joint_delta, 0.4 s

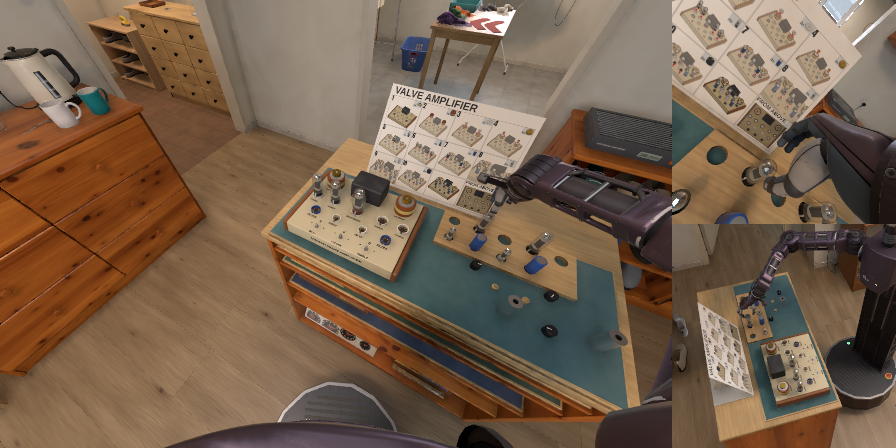R joints 85 56 -104 78 55 -53 69, 598 -370 125, 0 0 -100, 88 -48 0, 41, tips 12 13 105, 20 66 105, 5 66 106, -8 34 55, -18 33 50. Torso joints 757. Base. Head 5 52. Camera 126 2 611, 61 5 -79, 8 -100 0

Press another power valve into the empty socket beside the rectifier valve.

R497503502491503503495499t500500500i500500500m500500500r500500499l501500499 B500500500
